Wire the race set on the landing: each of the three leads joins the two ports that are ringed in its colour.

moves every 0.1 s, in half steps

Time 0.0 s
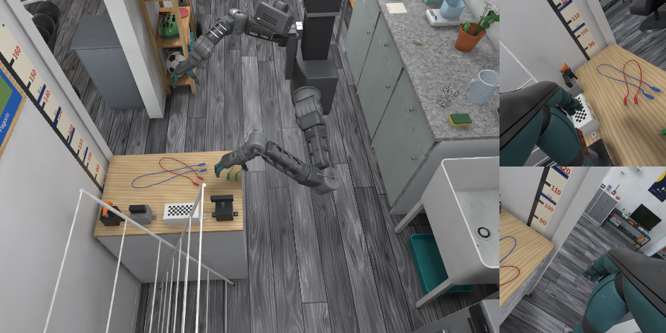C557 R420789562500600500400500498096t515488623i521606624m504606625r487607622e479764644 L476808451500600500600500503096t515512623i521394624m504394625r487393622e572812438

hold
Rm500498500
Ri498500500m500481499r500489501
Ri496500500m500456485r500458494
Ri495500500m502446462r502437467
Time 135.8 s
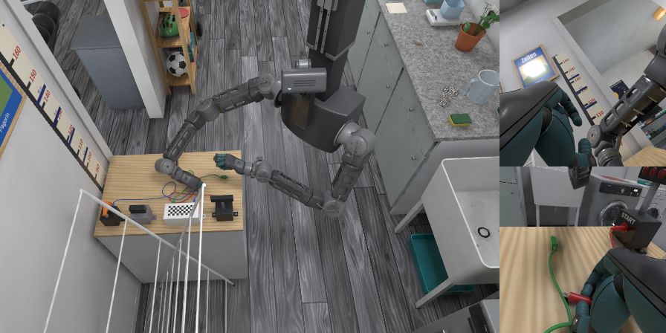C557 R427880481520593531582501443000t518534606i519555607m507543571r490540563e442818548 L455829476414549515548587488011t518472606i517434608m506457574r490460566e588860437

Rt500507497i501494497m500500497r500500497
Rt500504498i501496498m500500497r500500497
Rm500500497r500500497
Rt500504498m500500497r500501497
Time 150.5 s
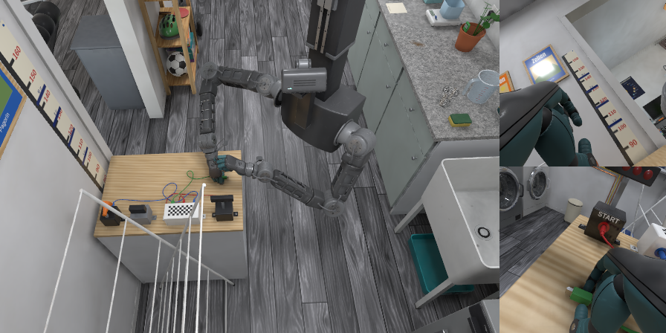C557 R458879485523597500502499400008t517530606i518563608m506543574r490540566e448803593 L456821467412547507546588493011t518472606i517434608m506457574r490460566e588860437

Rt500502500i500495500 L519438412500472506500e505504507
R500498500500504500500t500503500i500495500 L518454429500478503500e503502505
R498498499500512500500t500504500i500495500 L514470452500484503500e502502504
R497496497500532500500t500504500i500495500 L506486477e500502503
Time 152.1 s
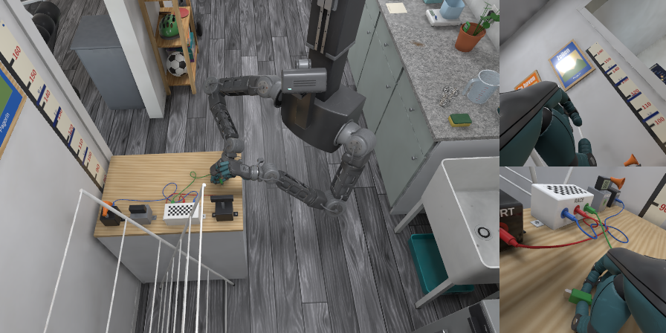C557 R455879480507597476404499471001t518534606i519557608m507543567r490540559e450820586 L460810451410544493544590501011t518472606i517434608m506457574r490460566e589861438

R500502500502506501500t500495501i500504500
Rt499491500i499511499m500500502r500500502
R500500500t499493500i498509500m500500504r500500503
Rt500498500m500500504r500500504
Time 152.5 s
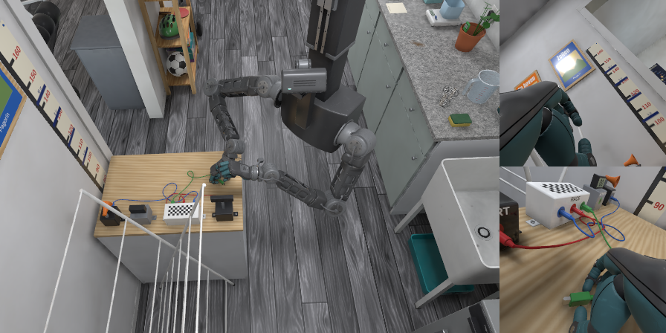C557 R455879480506597476404499473014t517525606i519566608m507543570r490540562e450821585 L460810451410544493544590501011t518472606i517434608m506457574r490460566e589861438

Ri499501500m500500503
Rt500502500m500500502r500500502
hold
hold
R500490500
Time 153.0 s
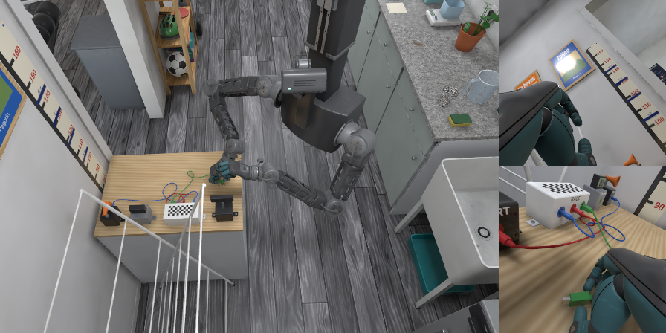C557 R455879480506597476404499473013t517527606i518567608m507543574r490540566e450821585 L460810451410544493544590501011t518472606i517434608m506457574r490460566e589861438

R500478500
R498458499
R494444498
R482436490497498500500
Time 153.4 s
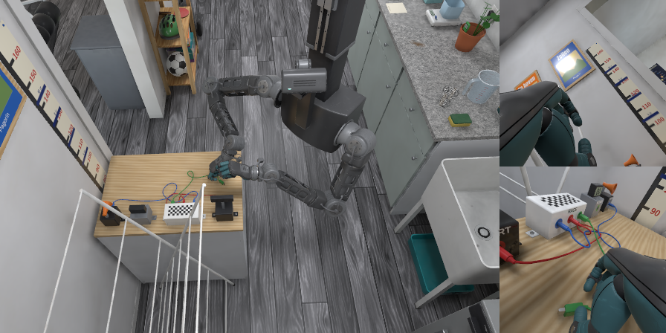C557 R454870479505597476404499473013t517527606i518567608m507543574r490540566e449819585 L460810451410544493544590501011t518472606i517434608m506457574r490460566e589861438

R465440479496496502500
R443448465493494505500
R422456456492492506500
R408460451489490509500
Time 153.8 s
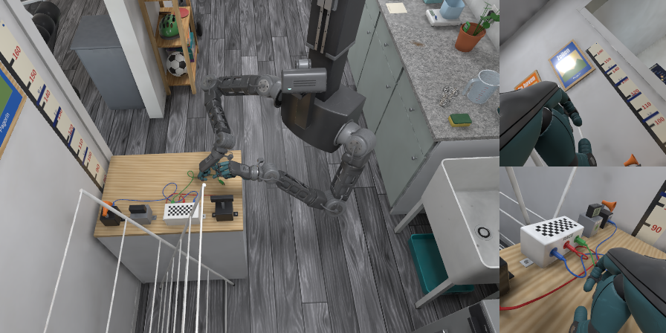C557 R442860472504596472405494469013t517527606i518567608m507543574r490540566e447815584 L460810451410544493544590501011t518472606i517434608m506457574r490460566e589861438

R402460455488490511500
R400458461487492510500
R397454464485494511500
R397450471485494511500e492482494
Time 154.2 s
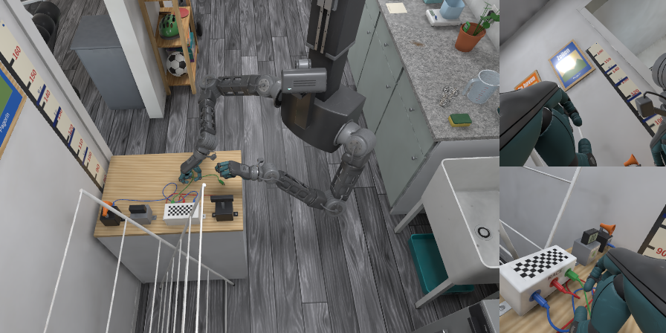C557 R421851464498593464408484464013t517527606i518567608m507543574r490540566e446813582 L460810451410544493544590501011t518472606i517434608m506457574r490460566e589861438

R396446478486494514500
R399446486486496514500
R411454491487496513500
R434464494489498509500
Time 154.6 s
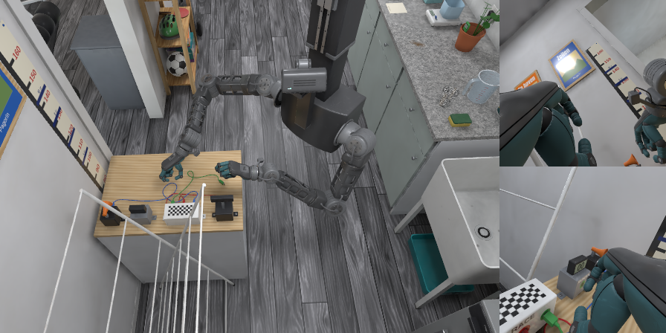C557 R401840461492589455411473463013t517527606i518567608m507543574r490540566e445810581 L460810451410544493544590501011t518472606i517434608m506457574r490460566e589861438

R456476497492500506500
R480488499
hold
R500500500
hold
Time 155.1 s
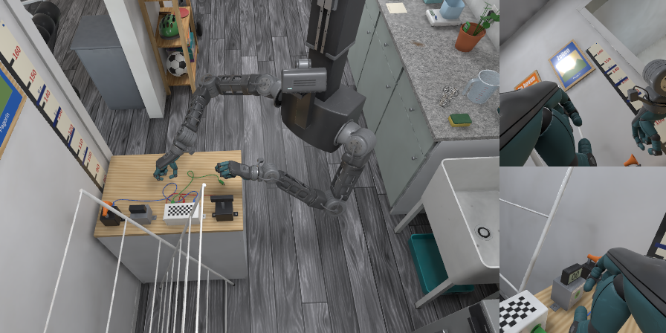C557 R397838460490588453412470464013t517527606i518567608m507543574r490540566e444810581 L460810451410544493544590501011t518472606i517434608m506457574r490460566e589861438

hold
L498504506503500497500
L489510519509504492500e487496494
L479520537520510485500e476488485
L472530555531514476500e465478473
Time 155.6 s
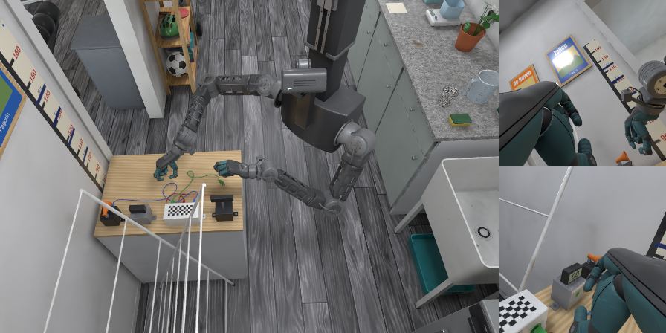C557 R398838460490588453412471464013t517527606i518567608m507543574r490540566e444810581 L458812455413549498548587505011t518472606i517434608m506457574r490460566e586860437

L469542571540514465500e455468470
L469556581544512456500e446458465
L473570585545508449500e441450461
L483584577543500442500e440442460
